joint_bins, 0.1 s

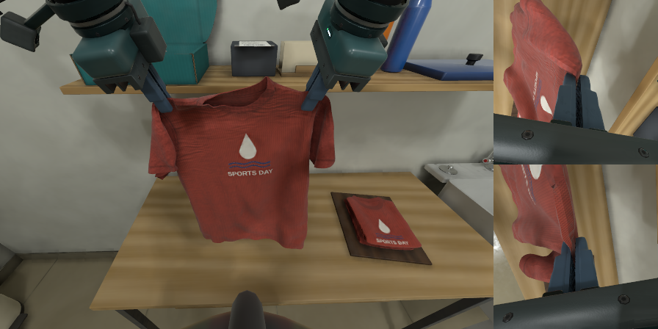R joints 151 35 -117 108 -60 69 -29, 434 -105 1317, 43 15 -89, 90 2 44, 3. L joints 152 40 -117 111 -62 73 153, 425 138 1318, 43 -13 -89, 90 3 43, 3. Torso joints 488. Base. Head 0 38. Camera 115 0 1428, 79 0 -61, 0 -100 0

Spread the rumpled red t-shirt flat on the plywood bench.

124 131 126 139 129 125 134 0 124 130 125 139 130 125 134 13 129 128 128 128 128 128
